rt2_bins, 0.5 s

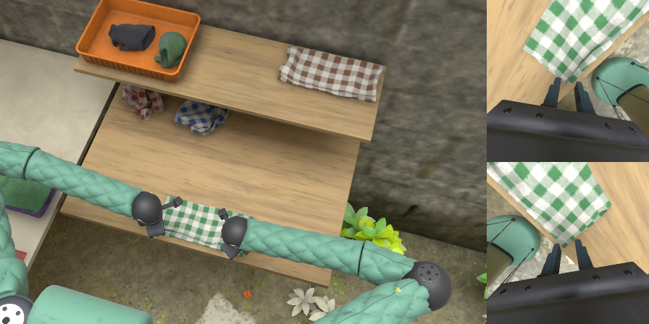R 527 -157 60, 16 0 -99, 87 -47 14, 28. L 524 105 61, 15 0 -99, -87 -48 -14, 28. Base. Camera -19 -317 1705, 45 12 -89, 28 -96 1

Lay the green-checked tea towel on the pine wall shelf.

0 147 127 130 139 143 61 168 149 129 130 116 142 195 169 128 128 128
